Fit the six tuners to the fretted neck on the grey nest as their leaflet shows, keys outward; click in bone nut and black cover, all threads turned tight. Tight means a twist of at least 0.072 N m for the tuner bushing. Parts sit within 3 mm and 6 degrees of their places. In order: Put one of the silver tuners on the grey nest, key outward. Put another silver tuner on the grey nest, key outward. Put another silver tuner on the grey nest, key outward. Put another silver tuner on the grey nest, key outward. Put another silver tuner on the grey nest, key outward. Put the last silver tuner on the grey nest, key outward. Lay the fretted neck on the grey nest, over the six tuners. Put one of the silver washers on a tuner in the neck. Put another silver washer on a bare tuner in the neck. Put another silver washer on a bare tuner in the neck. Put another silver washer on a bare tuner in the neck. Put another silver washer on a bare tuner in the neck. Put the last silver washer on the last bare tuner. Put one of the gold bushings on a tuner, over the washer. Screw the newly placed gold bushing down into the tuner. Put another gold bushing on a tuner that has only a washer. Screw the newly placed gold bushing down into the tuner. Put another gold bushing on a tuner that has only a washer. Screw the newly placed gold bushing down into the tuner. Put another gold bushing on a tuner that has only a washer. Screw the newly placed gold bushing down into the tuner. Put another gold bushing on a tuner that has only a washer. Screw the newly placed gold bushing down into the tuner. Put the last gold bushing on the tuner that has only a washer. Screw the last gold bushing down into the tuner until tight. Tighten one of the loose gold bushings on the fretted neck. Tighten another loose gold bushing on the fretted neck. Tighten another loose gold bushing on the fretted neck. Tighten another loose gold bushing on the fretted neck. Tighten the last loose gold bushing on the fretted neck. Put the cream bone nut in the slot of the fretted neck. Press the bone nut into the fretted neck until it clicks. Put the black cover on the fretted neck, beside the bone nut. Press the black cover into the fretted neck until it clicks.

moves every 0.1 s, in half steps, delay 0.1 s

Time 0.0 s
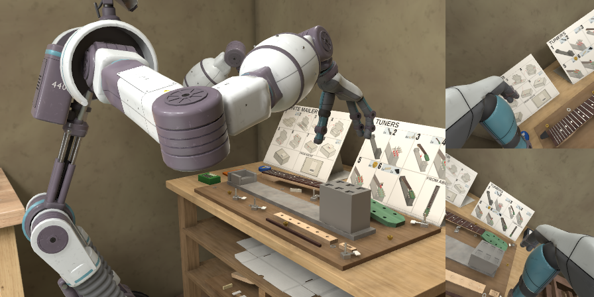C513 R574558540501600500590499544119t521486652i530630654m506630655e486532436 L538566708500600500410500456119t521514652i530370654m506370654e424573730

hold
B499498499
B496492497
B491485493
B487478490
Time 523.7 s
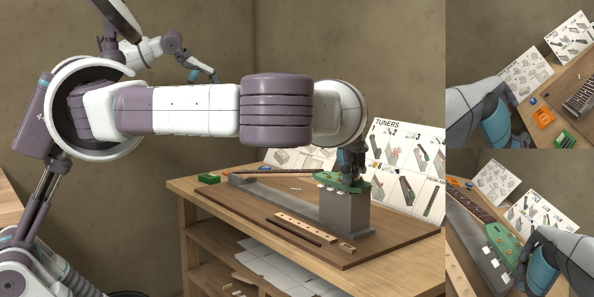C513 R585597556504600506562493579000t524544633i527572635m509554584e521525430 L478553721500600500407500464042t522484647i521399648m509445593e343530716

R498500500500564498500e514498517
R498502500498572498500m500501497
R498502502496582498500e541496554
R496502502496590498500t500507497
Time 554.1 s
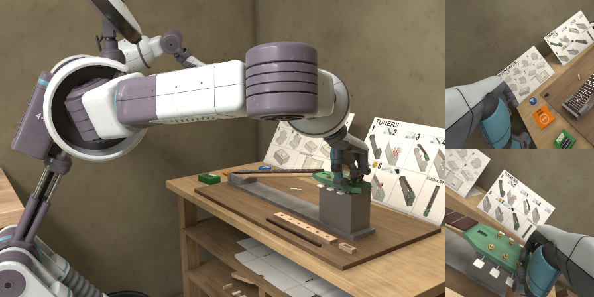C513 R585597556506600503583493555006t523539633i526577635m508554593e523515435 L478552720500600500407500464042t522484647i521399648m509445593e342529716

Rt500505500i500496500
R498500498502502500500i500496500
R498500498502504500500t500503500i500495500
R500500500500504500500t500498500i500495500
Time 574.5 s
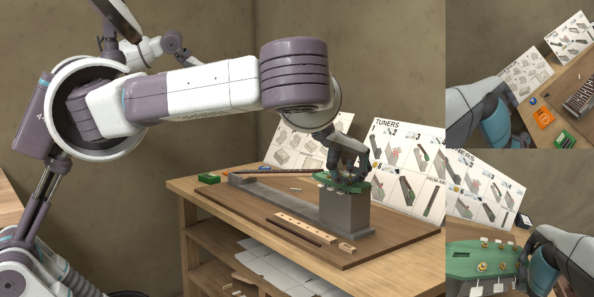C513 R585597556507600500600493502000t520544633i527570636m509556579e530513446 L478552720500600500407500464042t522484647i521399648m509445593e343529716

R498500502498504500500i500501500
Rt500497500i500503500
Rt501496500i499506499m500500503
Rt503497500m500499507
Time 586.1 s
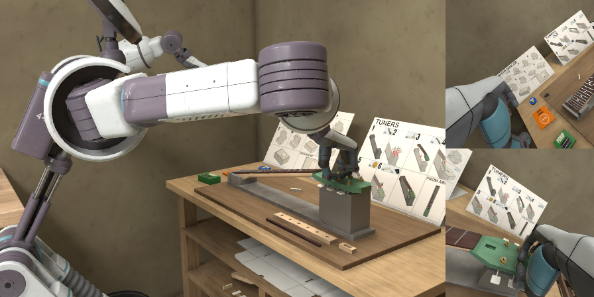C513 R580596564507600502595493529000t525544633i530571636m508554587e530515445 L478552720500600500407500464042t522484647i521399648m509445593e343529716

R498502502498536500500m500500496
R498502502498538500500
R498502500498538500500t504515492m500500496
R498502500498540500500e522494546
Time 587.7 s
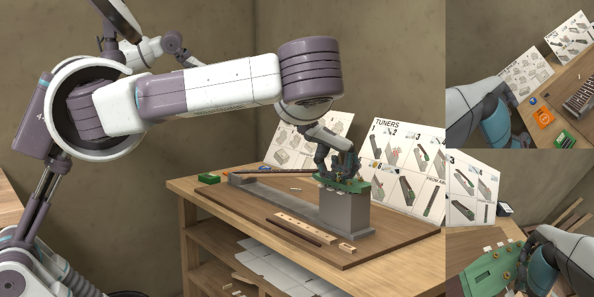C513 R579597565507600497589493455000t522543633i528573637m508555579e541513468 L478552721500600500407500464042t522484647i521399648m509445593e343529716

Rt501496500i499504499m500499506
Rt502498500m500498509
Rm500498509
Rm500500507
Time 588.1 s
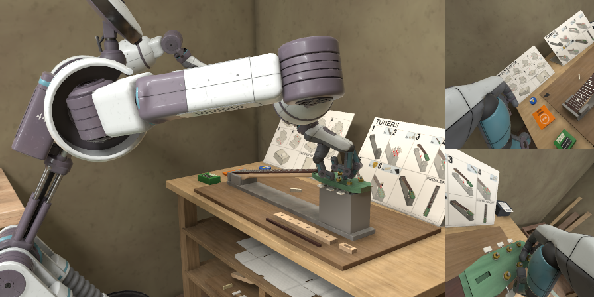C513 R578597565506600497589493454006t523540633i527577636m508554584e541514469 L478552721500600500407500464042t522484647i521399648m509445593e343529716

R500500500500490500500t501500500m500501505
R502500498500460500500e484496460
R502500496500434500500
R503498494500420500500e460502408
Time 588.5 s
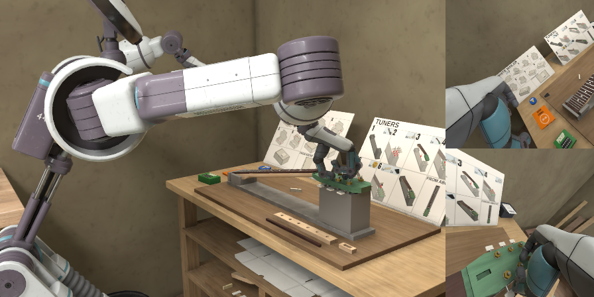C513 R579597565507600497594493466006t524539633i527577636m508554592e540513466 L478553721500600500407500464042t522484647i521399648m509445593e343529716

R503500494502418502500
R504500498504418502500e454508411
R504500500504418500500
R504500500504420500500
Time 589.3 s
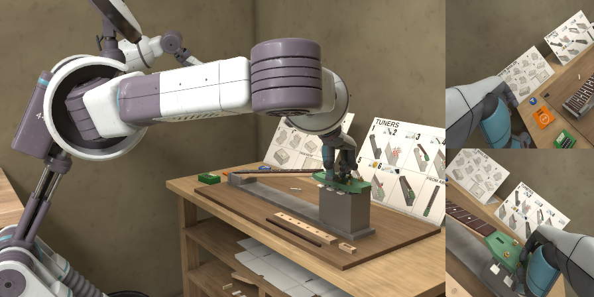C513 R580596565505600504571494570006t524539633i527577636m508554592e525513439 L478552721500600500407500464042t522484647i521399648m509445593e342529716

R504500500504466500500e496492498
R504502500502486500500t500501500i500498500
Rt500505500i500495500
R498500500500502502500i500495500
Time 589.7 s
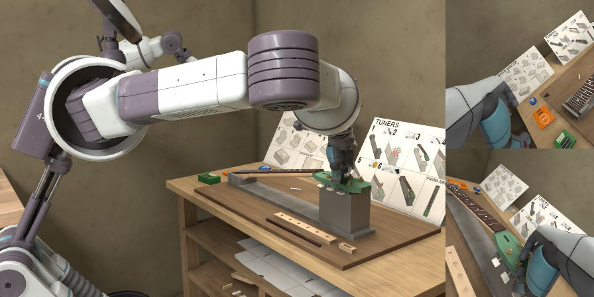C513 R580597565504600506551492585006t524540633i527577636m508554592e525511438 L478553721500600500407500464042t522484647i521399648m509445593e343529716

R498500500500504502500t500504500i501494500
R500500500500504500500t500503500i501494500
Rt500498500i500497500
R500502498500504500500t501504497i501495497m500500499
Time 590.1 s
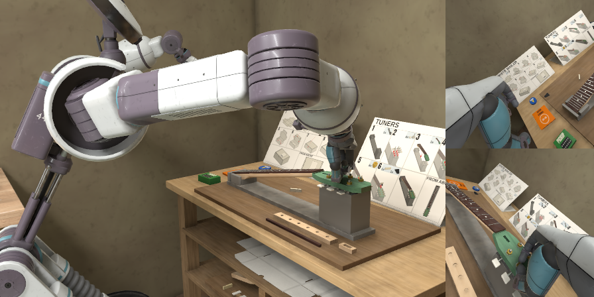C513 R580597565504600506553493584000t524544634i527571637m508554592e525511438 L478552721500600500407500464042t522484647i521399648m509445593e343529716

R500502498t501510494i502490493m500500496
R500500498500504500500t502516491i503485490
R498500498500514500500t502515492m500500496
R498500498500528500500t502516492i503484491m500500496
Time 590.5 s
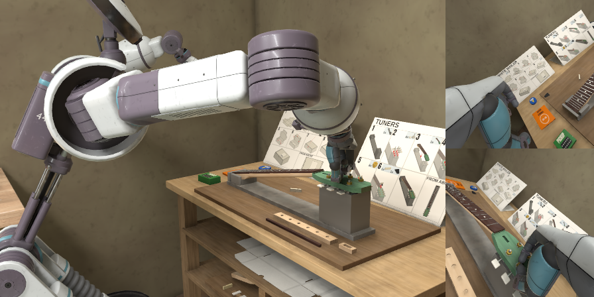C513 R580597565504600506555493583000t524543633i527571636m508554589e525511438 L478553721500600500407500464042t522484647i521399648m509445593e343529716

R498500498500536500500m500500496
R498500498500540498500m500500496
R498500500500540498500
R498500500500538500500i501483490m500500496e511500515
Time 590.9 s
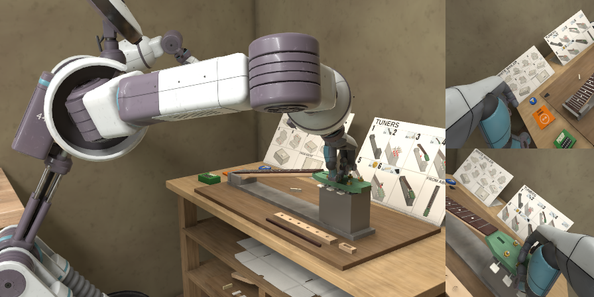C513 R580597565505600505573493568000t523544634i529571637m508554584e525512439 L478552721500600500407500464042t522484647i521399648m509445593e343529716

R498502498500538500500
R498502500500538500500
R498502500498540500500t506517491m500501498
R498502500498540500500e519490532
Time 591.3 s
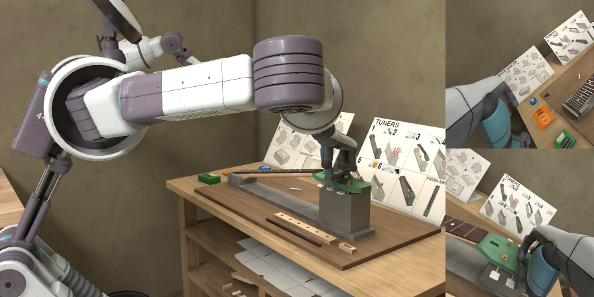C513 R580596565506600504589493545000t521544634i531571637m508554580e527513442 L478553721500600500407500464042t522484647i521399648m509445593e343529716

R498502500498538500500
R498502500498538500500
R498502500498538500500
R498500502498538500500e522494542
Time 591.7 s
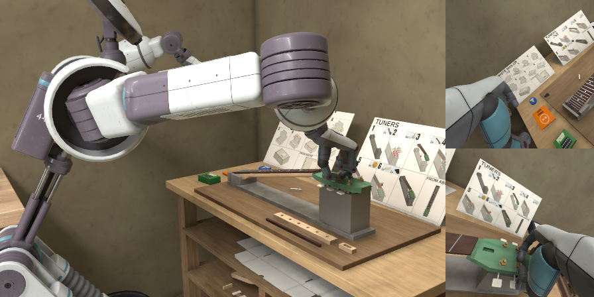C513 R580597564507600502598493518000t520544634i531570637m508555579e531512448 L478552721500600500407500464042t522484647i521399648m509445593e343529716

R498500502498528500500t509516491
Rt508514493i499484490
R500500502500504500500t504506497i499494496
R500500500500504500500t500499500i501500500
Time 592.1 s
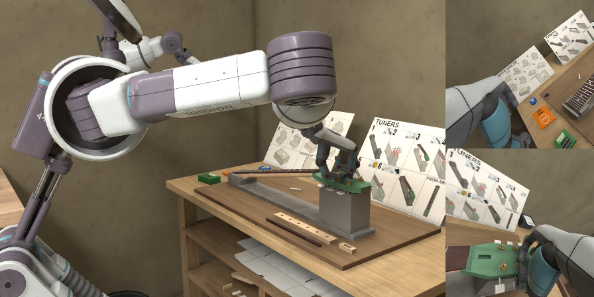C513 R579597564507600500600493499000t520544634i530570637m508555579e534511454 L478553721500600500407500464042t522484647i521399648m509445593e343529716

R498500502i502501500
R498500504498502500500t499499500i501502500
R500500502498504500500t500498500i501502500
R500500500500504500500t500497500i500503500m500500501
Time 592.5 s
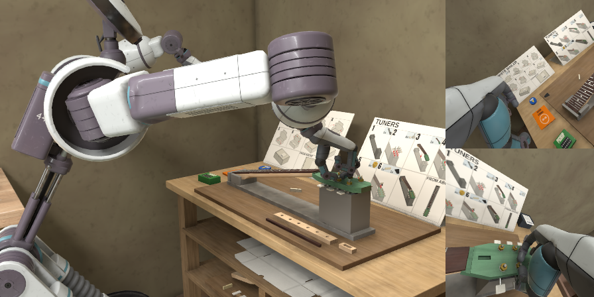C513 R579597565507600500600493497000t520544634i531571636m508555579e535511455 L478552721500600500407500464042t522484647i521399648m509445593e343529716

Rt502495500i498506500m500499507
Rt503497500i497505499m500500507
Rt503499500m500500508
Ri498501500m500500507
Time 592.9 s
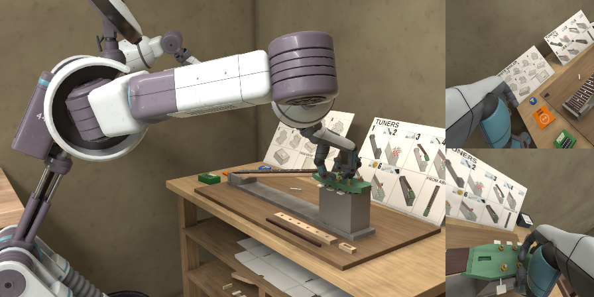C513 R579597565507600500600493495006t522539634i530577636m508555584e535511456 L478552721500600500407500464042t522484647i521399648m509445593e343529716

Ri498500500m500499506
Rt501500500
R502500500500486500500e493494489
R502500500500450502500
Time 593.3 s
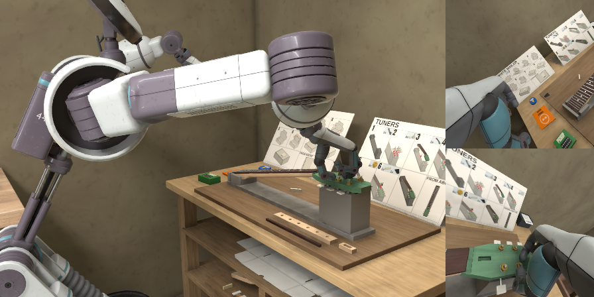C513 R579597565507600500600493495006t523539634i527577636m508554592e535511456 L478552721500600500407500464042t522484647i521399648m509445593e343529716

R502498498500420502500e459510422
R502498496502412500500
R502498498504416500500e461504438
R502502500504430502500
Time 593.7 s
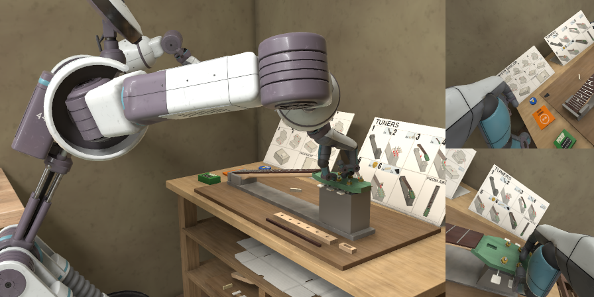C513 R580596565506600502591494542006t524539634i527577636m508554592e529512444 L478552721500600500407500464042t522484647i521399648m509445593e342529716

R504498502504442502500e482484478
R504498502504448500500e490478495
R504498502504454500500
R502500500504470502500
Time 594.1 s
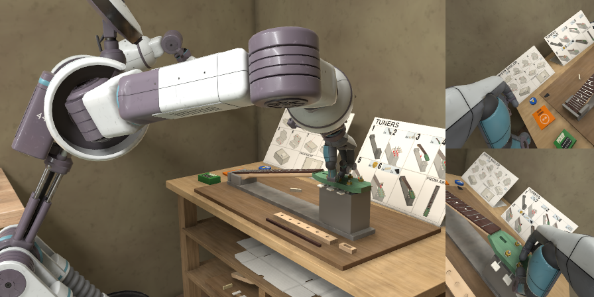C513 R580596565505600505562493578006t524539634i527577636m508554592e525509439 L478552721500600500407500464042t522484647i521399648m509445593e342529716

Rt500502500i500498500e500510498
R500502500500500500500t500505500i500494500e500516496
R500502500500504500500e501522494
Rt500504500i500494500e499518492
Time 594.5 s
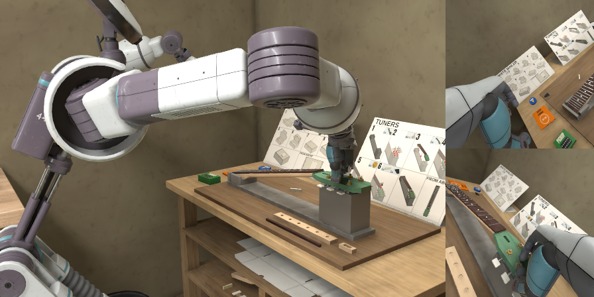C513 R580597565504600506552493585003t524541634i527575636m508554592e525510438 L478552721500600500407500464042t522484647i521399648m509445593e343529716

R500500500500502500500t500503500i501494500e500516496
R500502500500504500500t500498499i501494499
R500502500500504500500t501504497i501494496m500500499
R498502500500504500500t502511494i502489493m500500496
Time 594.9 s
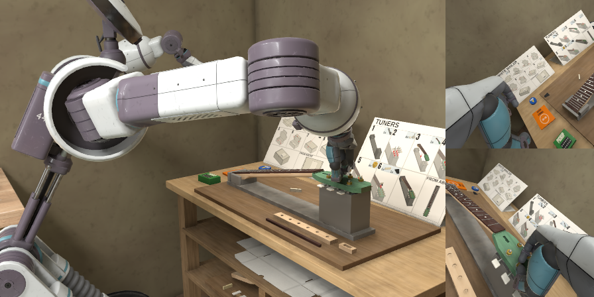C513 R580596565504600507554493584000t524543634i527570637m508554592e525514437 L478552721500600500407500464042t522484647i521399648m509445593e343529716

R498500498500506500500t502517492i503486490
R498500498500516500500i503485490m500500496
R498500498500530500500t503517492i504483490m500500496
R496500500500538500500m500500496
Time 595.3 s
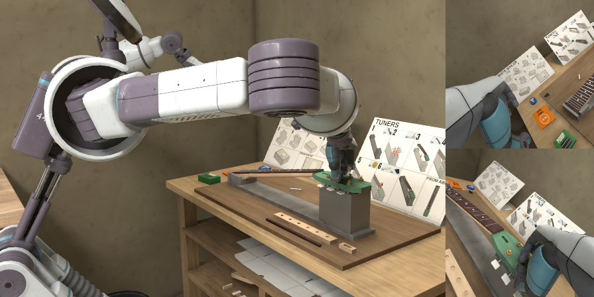C513 R580596565504600506559493580000t524544633i529570637m509554588e524514437 L478552721500600500407500464042t522484647i521399648m509445593e343529716

R498500500500538498500m500500496
R500502498500538498500e509502513
R500502498500538500500m500500496
R500502496498540500500
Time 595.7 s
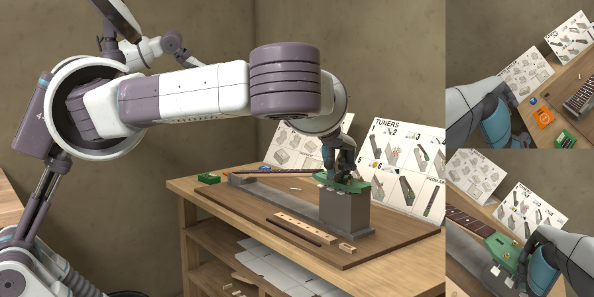C513 R580596565506600505579492561000t521544634i527571637m509554583e526515439 L477553721500600500407500464042t522484647i521399648m509445593e342529716

R500502496498540500500
R500502496500540500500i504482488m500501498e516494526
R500502496500538500500
R498502496498540500500
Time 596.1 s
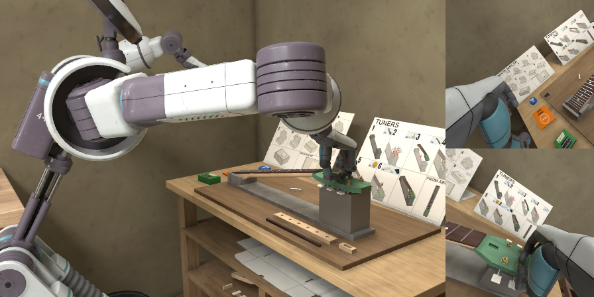C513 R580596565506600504593493537000t520544634i527571637m509554580e529515443 L478553721500600500407500464042t522484647i521399648m509445593e343529716

R498502496498540500500
R498502500498538500500
R498502500498536500500e520490540
R498502500498524500500t507517491m500501500
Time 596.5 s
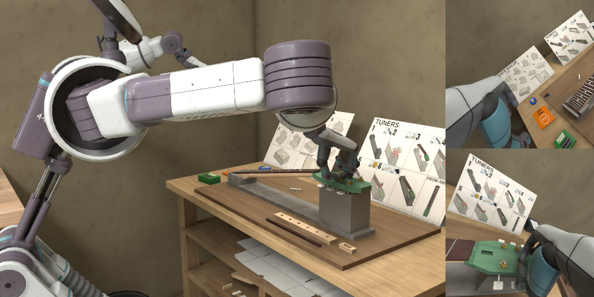C513 R579596565507600502599493510000t520544634i527571637m509555579e533515450 L478552721500600500407500464042t522484647i521399648m509445593e343529716

R498502502498512500500t506513494i502487492
Rt502504498i500495497m501500500
R498500500500504500500t500499500i500501500m500499500
hold
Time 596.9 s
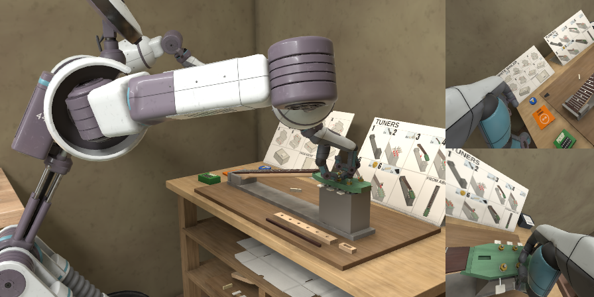C513 R579596564507600500600493498000t520544634i527571637m509556579e535513454 L478553721500600500407500464042t522484647i521399648m509445593e343529716

R498500502498502500500t500498500i500502500
R500500502498504500500t500498500i500502500
Rt500496500i500503500
Rt502495500i500506499m500499505
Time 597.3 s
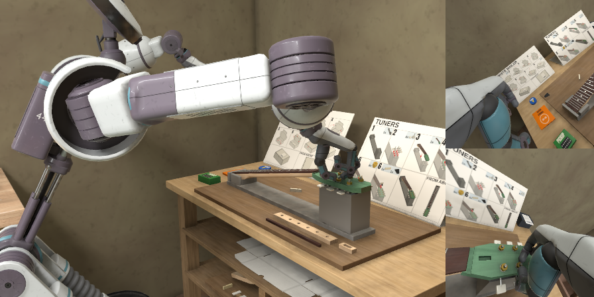C513 R579596565507600500600493495001t520542634i527573637m509555579e535513455 L478552721500600500407500464042t522484647i521399648m509445593e343529716

Rt503497500i500504499m500500507
Rt503500500i499502499m500501509
Rm500500508
R500500500500494500500m500500506
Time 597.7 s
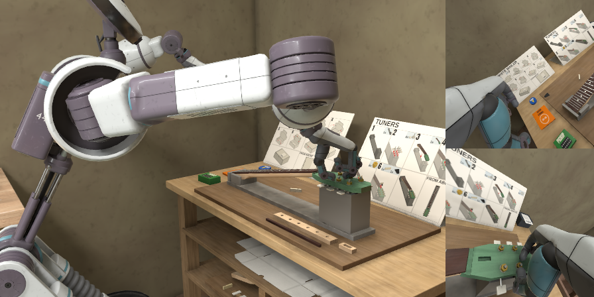C513 R579597565507600500600493495007t523538634i527577636m509555586e535513456 L478552721500600500407500464042t522484647i521399648m509445593e343529716

R500500500500460500500
R502500498500426502500m500500502e461510424
R502500496502414502500t501500500e455504422
R504498496504416500500
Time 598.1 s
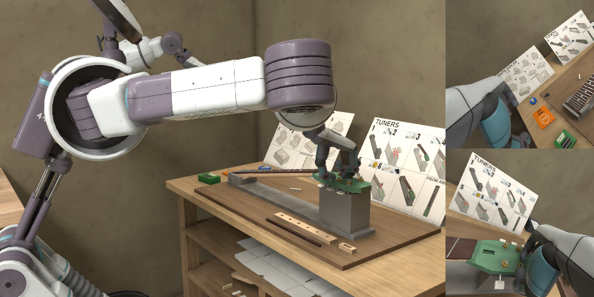C513 R579597565506600500597494522006t523539634i526577636m509554592e532514448 L478553721500600499407500464042t522484647i521399648m509445593e343529716

R504500500504438500500
R504498500504470500500i500499500
Rt500504500i501496500
R500500500502502500500t500505500i501495500
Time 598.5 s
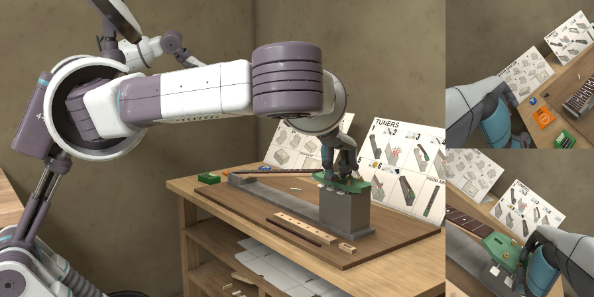C513 R580596565506600504579493561006t524539634i526577636m509554593e526515439 L478552721500600500407500464042t522484647i521399648m509445593e342529716

R500500500502504500500i501495500
R500500500502504500500t500503500i500495500
R500500500500504500500t500503500i500495500
R500502500500504500500t500499499i500499499
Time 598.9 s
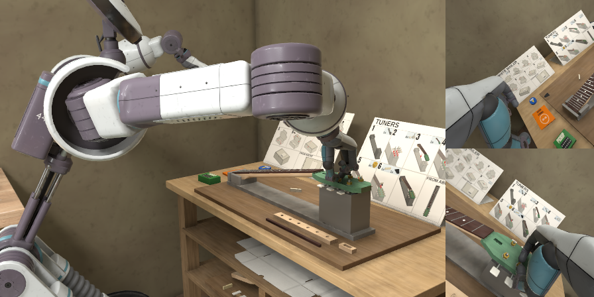C513 R580596565506600505580493560000t524544634i527572636m509554593e526516439 L478552721500600500407500464042t522484647i521399648m509445593e343529716

R500502500t501505496i502494496m500500498
R498502500500502500500t502512493i503488492m500499496
R498500500500512500500t502515492i503485491e505494511
R498500500500526500500m500500496
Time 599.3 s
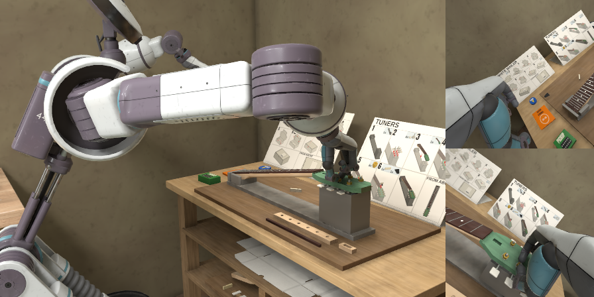C513 R580597565506600505581493558000t525544633i528571636m509554591e526516439 L478553721500600500407500464042t522484647i521399648m509445593e343529716

R496500502500536500500t501516492i501484491m500500496
R496500504498538500500m500500496
R496500504498538500500m500500496e521490536
R496500502498538500500m500500496
